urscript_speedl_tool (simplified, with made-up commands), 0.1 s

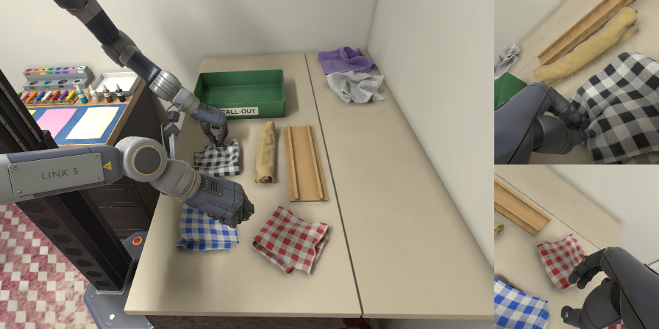R -76 514 384, -1 99 10, 100 1 2, 32, tips 15 23 125, 24 70 126, 6 70 125, -10 41 66, -22 40 59. L -137 624 755, 3 100 0, -100 3 -2, 0, tips 15 -41 125, 25 -49 125, 8 -47 125, -10 -43 56, -22 -42 51. Base. Camera 641, -5 70 72, 100 7 0

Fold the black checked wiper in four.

right: speedl(in_tool([0.000, 0.000, 0.000, 0.00, 0.00, 0.00]), a=5)
right: rq_move(170)
right: set_thumb([0.000, 0.000, 0.000])
right: set_index([0.000, 0.000, 0.000])
right: set_middle([0.000, 0.000, 0.000])
right: set_ring([0.000, 0.000, 0.000])
right: set_little([0.000, 0.000, 0.000])
left: speedl(in_tool([0.000, -0.006, -0.018, 0.00, 0.00, 0.00]), a=5)
left: rq_move(255)
left: set_thumb([0.000, 0.000, 0.000])
left: set_index([0.000, 0.000, 0.000])
left: set_middle([0.000, 0.000, 0.000])
left: set_ring([0.000, 0.000, 0.000])
left: set_little([0.000, 0.000, 0.000])
set_base([0.000, 0.000, 0.00])
